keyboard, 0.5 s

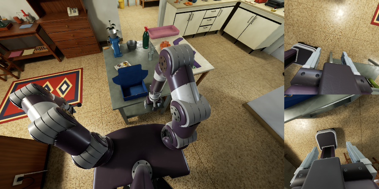R 82 686 326, 0 100 0, 99 0 17, 94. L -567 764 264, -16 99 -6, -32 0 95, 69. Base. Camera 856, 0 85 53, 100 0 0

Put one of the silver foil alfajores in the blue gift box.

L> a2 f1 s1 q1
